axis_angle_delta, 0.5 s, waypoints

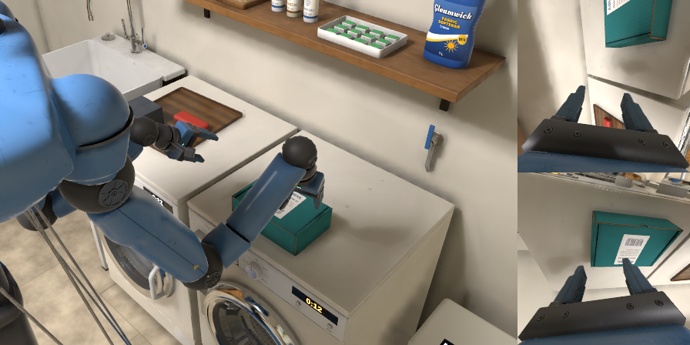R 603 -169 1029, 35 22 -91, -42 91 6, 66. L 533 152 1046, 82 -1 -58, -57 17 -81, 65. Base. Camera -145 -848 1887, 52 59 -61, 76 -66 1

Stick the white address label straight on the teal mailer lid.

right position: 0.1 0.1 0.0; rotation: -0.33 0.75 -0.58 0.3
left position: 0.0 0.1 -0.1
base: 0.0 0.0 0.0
